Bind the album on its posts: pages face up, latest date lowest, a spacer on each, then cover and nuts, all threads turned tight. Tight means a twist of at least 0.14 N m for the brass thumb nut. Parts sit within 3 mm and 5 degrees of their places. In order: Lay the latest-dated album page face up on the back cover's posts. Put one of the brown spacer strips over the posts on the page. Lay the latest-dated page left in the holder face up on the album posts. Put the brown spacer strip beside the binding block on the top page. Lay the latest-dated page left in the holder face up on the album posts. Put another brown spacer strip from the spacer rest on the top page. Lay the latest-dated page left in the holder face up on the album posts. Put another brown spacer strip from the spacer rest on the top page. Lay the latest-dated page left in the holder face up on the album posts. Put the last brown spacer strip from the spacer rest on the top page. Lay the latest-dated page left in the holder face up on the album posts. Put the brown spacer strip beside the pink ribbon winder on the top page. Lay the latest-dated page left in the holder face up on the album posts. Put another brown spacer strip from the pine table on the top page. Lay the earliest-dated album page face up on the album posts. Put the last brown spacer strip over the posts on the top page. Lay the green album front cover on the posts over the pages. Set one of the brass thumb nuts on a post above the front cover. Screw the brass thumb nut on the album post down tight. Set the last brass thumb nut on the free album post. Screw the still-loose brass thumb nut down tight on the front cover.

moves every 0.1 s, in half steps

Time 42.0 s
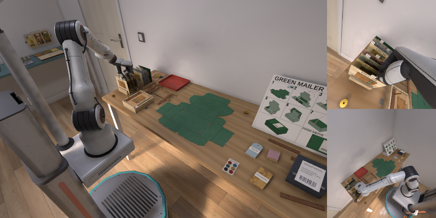C538 R415658560500600501570500572000t521556677i523577679m509562606r486557594l470555585e402544440

Rt502515494i503484493m500500496r500501497l501501497
Rt503526489i505474488m500499495r500500496l501501496
Rt503530487i505471486r500500496
R502492498m500500495r500500496l501501496
R502482498i505471486m500500495r500500496
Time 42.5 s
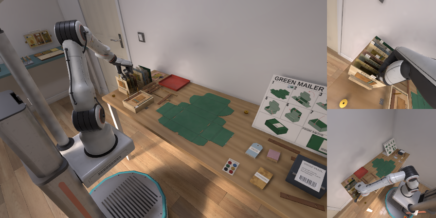C538 R415657560500600501570500572000t523559676i525575678m509562599r486557588l470557579e402544440

R500460498r500501496l501501497
R500438496m500500496r500501496l500501497
R500414498500500500500m500500496r500501496l500500497
R500400498m500500496r499501496l500501497
R502396498m500501496r499501496l500501497
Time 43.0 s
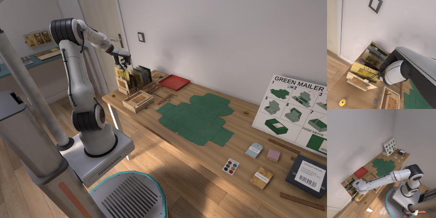C538 R415637560500600501570499571000t522559675i525575678m509562592r486558582l470558575e403541434

R502400496
R502420498m500502498r500502498l500501498
R500444498
R500472498
hold
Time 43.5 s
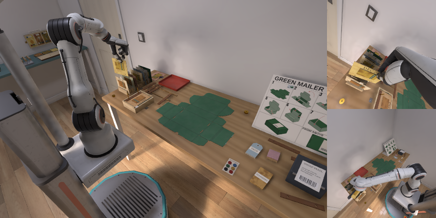C538 R415622560500600501570500572000t522559675i525575678m509564590r486560580l469560572e403539429

R502498498
hold
R502498496
R505496489498504504500
R512492480499510508500
R520486467500516516500t504528488m500500499r499501499
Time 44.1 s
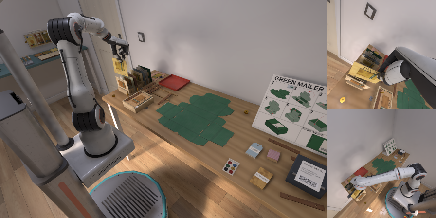C538 R416621558497600500572502569000t522559675i525575678m509564590r486560580l469560572e404539428

R527484456498520520500
R530486450497524525500
R532490446497526525500
R535496441497526527500
R535498441497526527500
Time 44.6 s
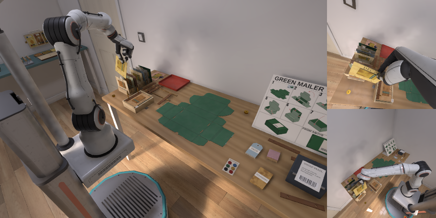C538 R423618545475597502583521551000t522559675i525575678m509564589r485561579l469560572e406537419

R535502441495526527500
R531504444495526525500
R531508444497526525500
R533510442497526525500
R533512440495526525500
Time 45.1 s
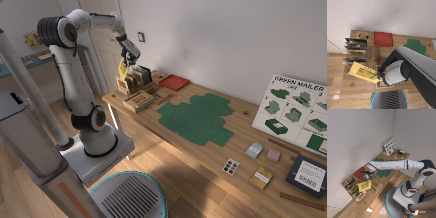C538 R431620530453588509586543529000t522559675i525575678m509564589r485561579l469560572e407535410

R531514442495526525500
R531518444497524525500
R531522444497524527500
R529524444497526527500
R527528444495526525500
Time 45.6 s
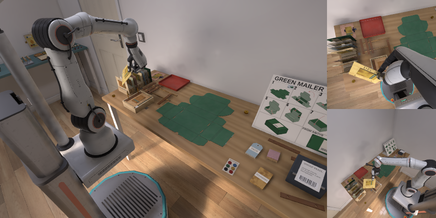C538 R438624516436574522576564508000t522559675i525575678m509564589r485561579l469560572e406535404

R528532446495526525500
R526534448497526525500t505528488
R524536451497526525500
R522538453495526525500
R523544455495524525500
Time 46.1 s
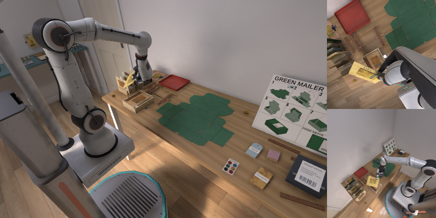C538 R445633503427558537558581488000t522559675i525575678m509564589r485561579l469560572e406535404

R521548455497524525500
R517550460497526525500
R516550464497526525500
R514556466497526525500
R511556471497526525500
